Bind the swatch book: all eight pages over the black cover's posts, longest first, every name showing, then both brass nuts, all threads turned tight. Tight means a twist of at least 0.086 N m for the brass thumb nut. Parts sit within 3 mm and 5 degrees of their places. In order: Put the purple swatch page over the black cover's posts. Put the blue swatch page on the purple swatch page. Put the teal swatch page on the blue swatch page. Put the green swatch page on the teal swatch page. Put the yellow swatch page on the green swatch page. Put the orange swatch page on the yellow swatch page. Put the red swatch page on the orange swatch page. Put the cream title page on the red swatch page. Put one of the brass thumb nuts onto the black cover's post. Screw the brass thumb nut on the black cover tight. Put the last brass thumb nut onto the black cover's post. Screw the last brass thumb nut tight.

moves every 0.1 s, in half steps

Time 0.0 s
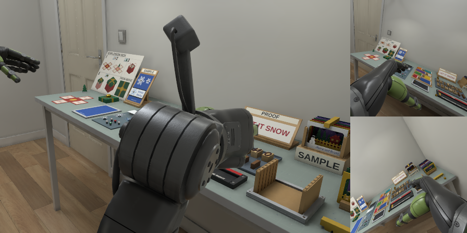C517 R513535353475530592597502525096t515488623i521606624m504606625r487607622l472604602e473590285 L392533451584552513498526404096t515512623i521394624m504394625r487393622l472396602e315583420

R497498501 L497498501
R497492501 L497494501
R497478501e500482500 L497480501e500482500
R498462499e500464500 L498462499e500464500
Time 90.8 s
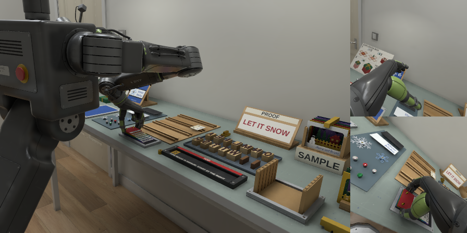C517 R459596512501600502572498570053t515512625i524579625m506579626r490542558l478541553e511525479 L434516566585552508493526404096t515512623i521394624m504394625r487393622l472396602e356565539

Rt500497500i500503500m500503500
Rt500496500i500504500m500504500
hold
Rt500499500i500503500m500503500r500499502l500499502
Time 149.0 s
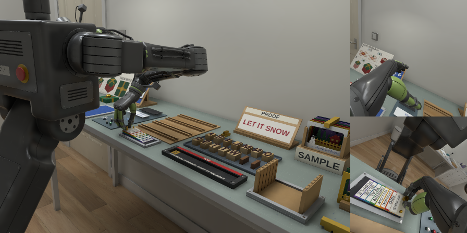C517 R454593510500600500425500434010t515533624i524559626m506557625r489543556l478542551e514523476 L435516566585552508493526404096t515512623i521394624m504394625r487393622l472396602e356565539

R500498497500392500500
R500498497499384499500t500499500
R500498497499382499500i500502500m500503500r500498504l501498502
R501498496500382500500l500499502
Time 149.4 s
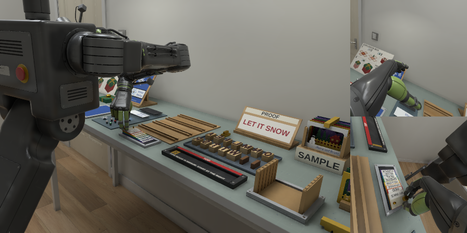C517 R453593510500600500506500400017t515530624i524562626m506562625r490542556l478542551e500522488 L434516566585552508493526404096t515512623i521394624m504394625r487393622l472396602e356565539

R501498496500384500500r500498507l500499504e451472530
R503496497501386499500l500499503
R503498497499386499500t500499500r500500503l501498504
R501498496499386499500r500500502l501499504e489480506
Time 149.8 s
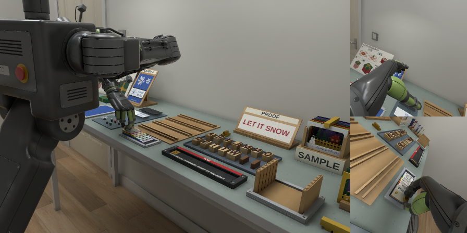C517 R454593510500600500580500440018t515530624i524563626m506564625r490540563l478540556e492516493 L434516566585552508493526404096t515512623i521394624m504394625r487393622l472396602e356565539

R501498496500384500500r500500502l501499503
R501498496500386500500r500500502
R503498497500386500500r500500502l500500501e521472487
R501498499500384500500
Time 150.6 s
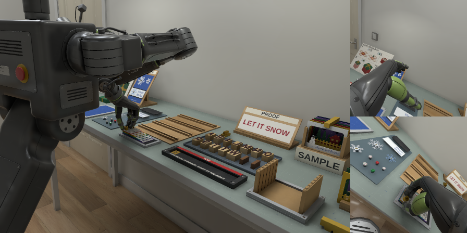C517 R454593509500600499558500581019t515529624i524563626m506564625r490540566l478539559e507511483 L435516566585552508493526404096t515512623i521394624m504394625r487393622l472396602e356565539

R500498497503486500500
R499498499500498500500
R500498500
hold
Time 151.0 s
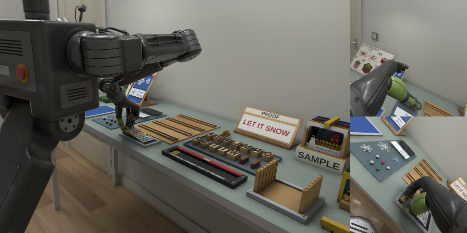C517 R454593509500600500552500585019t515529624i524563626m506564625r490540566l478539559e509512481 L434516566585552508493526404096t515512623i521394624m504394625r487393622l472396602e355565539

hold
hold
Rt500504500i500494499m500496500
hold
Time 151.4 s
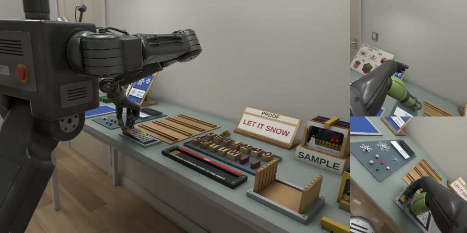C517 R454593509500600500552500585015t515531624i524560625m506562625r490540566l478539559e509512481 L434516566585552508493526404096t515512623i521394624m504394625r487393622l472396602e356565539

Rt500504500i499494500m500496500
Rt500504500i499496500m500496500
Ri500501500m500496500
Rt500499500m500496500
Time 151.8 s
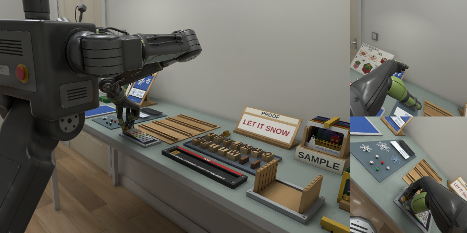C517 R454593510500600500552500585010t515534625i524559625m506558625r490540566l478539559e509512481 L434516566585552508493526404096t515512623i521394624m504394625r487393622l472396602e355565539

Rt500503499i499496499m500499499
Rt501509497i499493499m500497498r500500498l501500498
Rt501508498i499494499m500498498r500500497
Rt501509497m500497498l501501497
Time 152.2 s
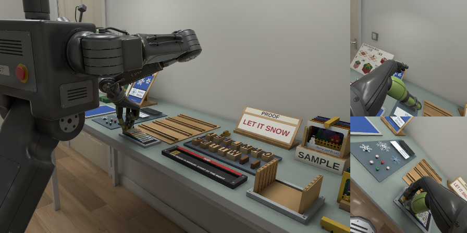C517 R454593510500600500552500585008t515534624i524557626m506558625r490540564l479539558e509512481 L434516566585552508493526404096t515512623i521394624m504394625r487393622l472396602e356565539

R500498497500518500500t501509497r500500497
R500498497500548500500t501510497i499495498m500496498r500500497l501500498
R499500499500578500500i499494498l500500498
R497500500500600500500r500500497l500500498e446540537
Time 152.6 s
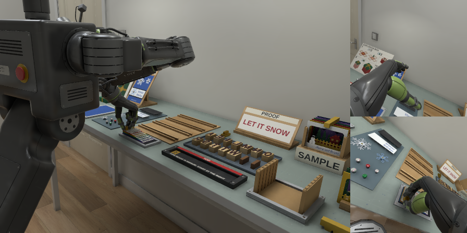C517 R454593509500600500583500556007t514535624i524556625m506558624r490540561l479540555e504517485 L435516566585552508493526404096t515512623i521394624m504394625r487393622l472396602e356565539

R497500500501612499500t502510497m500495498l500500498e435500543
R499500499501616499500t502512497i498494498r500501497l500501498e437472539 Le501500501
R499498499501618499500t503513496i498493498m499494498r500501497l500501498e453476524 Le500502500
R499498499500618500500i498493497l500501498
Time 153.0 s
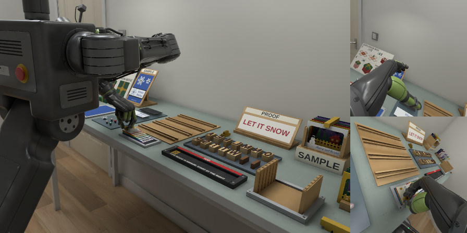C517 R453593510501600500596500473007t515536624i524557626m506558625r490541557l478541552e492515493 L434516566585552508494526404096t515512623i521394624m504394625r487393622l472396602e356565539

R500498500500618500500i498492497m499493497r500501498e493506504
R501500499501618501500t502511496l500501499e506502500
R499498499503618500500
R499498499501618501500r500502499
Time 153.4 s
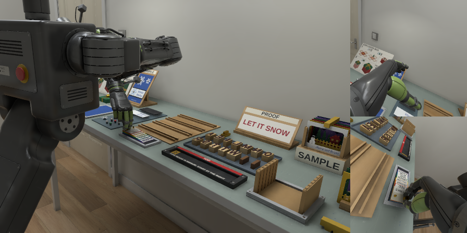C517 R454593510501600500549500413006t516536624i524557626m506557625r490542556l478542551e494517492 L435516566585552508493526404096t515512623i521394624m504394625r487393622l472396602e356565539

R500498500501616501500
R500498500501616501500e561528459
R500500497501616501500
R500500497500616500500
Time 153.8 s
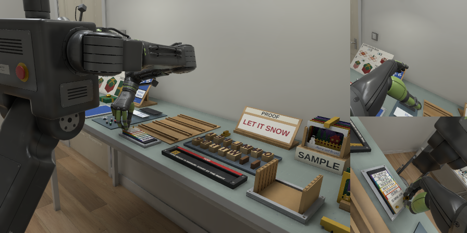C517 R454593510501600500455500411006t516536624i524557626m506557624r490543555l478542551e506523483 L435516566585552508493526404096t515512623i521394624m504394625r487393622l472396602e355565539

R500500497500606500500t500512496i498491496m500495498
R500498497501590501500
R499498499501564501500
R499498499500530500500
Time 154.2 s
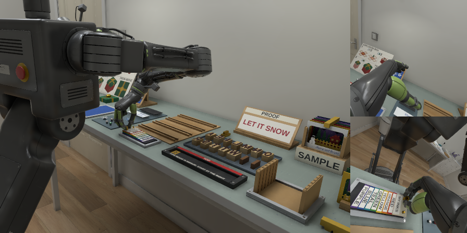C517 R454593510500600500413500451006t515536624i524557625m506557624r490543555l478542551e518524471 L435516566585552508493526404096t515512623i521394624m504394625r487393622l472396602e355565539

hold
hold
hold
R499498499501494501500t500506498i499496499m500498499
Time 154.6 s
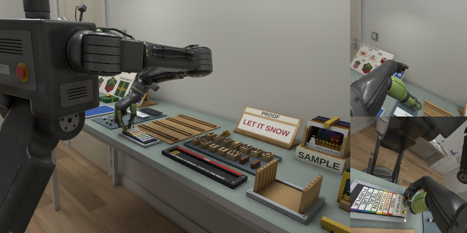C517 R454593510500600500413500451006t515536624i524557625m506557624r490543555l478542551e519523471 L435516566585552508493526404096t515512623i521394624m504394625r487393622l472396602e355565539

R499498499500484500500t499500500i500499500m500499500
R499498499500458500500t500498500i500502500m500502500
R496498499500432500500t500496500i500504500m500504500
R496498499500408500500m500505500
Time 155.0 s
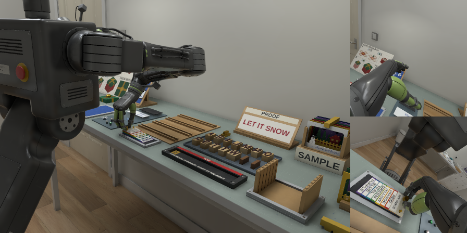C517 R454593510500600500430500429011t515532624i524559625m506558624r490543555l478542551e514524476 L435516566585552508493526404096t515512623i521394624m504394625r487393622l472396602e355565539

R497498497500392500500m500503500
R500498497501384499500i500502500m500502500r500499502l500499501
R501498496501382499500i500502500l500500503
R501496496499384499500m500501500e439476541
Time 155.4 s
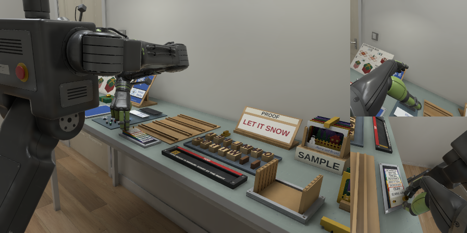C517 R453593510500600501505501400016t515531624i524562625m506562625r490543557l478541552e500522488 L434516566585552508493526404096t515512623i521394624m504394625r487393622l472396602e355565539

R501498496499384499500r500499502l500500503
R503498497500384500500m500501501r500497504l501498503
R503498497500384500500t500499501i499501500r500498506l501498503
R503498497500386500500r500499505l501499502
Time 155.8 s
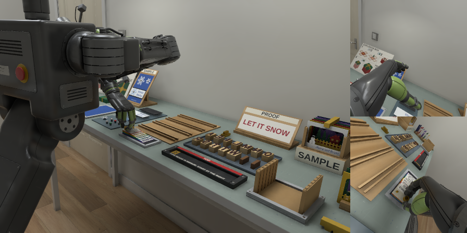C517 R454593510500600500586500449018t515530624i524563625m506563625r490540562l478540556e492517493 L434516566585552508493526404096t515512623i521394624m504394625r487393622l472396602e356565539

R501498496500386500500m501501500l500500502e496474501
R500498497500386500500r500500502l500500502
R501498499500386500500r500500502e521474487
R503498497500386500500
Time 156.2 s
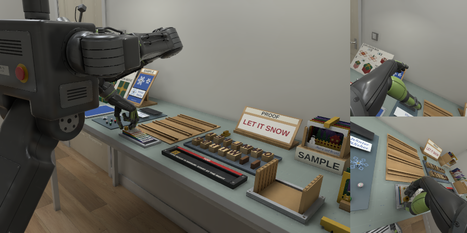C517 R454593510500600500595500532019t515530625i523564625m507564625r490540565l478540559e494510492 L434516566585552508493526404096t515512623i521394624m504394625r487393622l472396602e356565539

R501498496500388500500l501500501e556488466
R500496497500400500500e575518453
R500500497500422500500e575532450
R501500499500456500500l500499500
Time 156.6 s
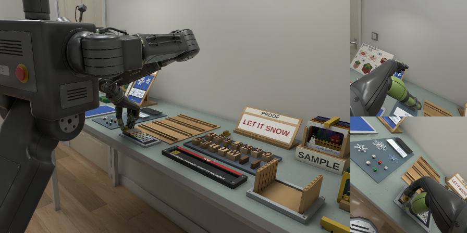C517 R454593509500600500558500582019t515530625i523564625m507564625r490540566l479540559e507512483 L435516566585552508493526404096t515512623i521394624m504394625r487393622l472396602e356565539

hold
R499498499
hold
R500498497501500501500t500507500i500495500m500495500
